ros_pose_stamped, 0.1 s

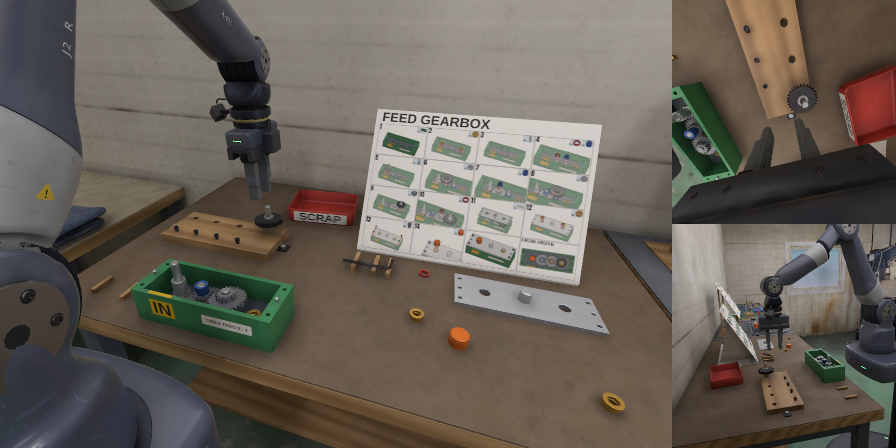R 523 31 135, 0 -4 -100, 100 2 0, 32. Base. Camera -19 -273 394, 85 24 -48, 28 -96 2
pose: {position: {x: 0.5235, y: 0.0306, z: 0.1354}, orientation: {x: 0.699, y: 0.714, z: -0.016, w: 0.015}}
gripper: {position: 0.0320}
base: {forward: 0.0000, left: 0.0000, turn_left: 0.000}

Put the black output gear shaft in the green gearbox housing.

pose: {position: {x: 0.5559, y: 0.0374, z: 0.1188}, orientation: {x: 0.704, y: 0.710, z: -0.002, w: 0.005}}
base: {forward: -0.0001, left: 0.0000, turn_left: 0.000}
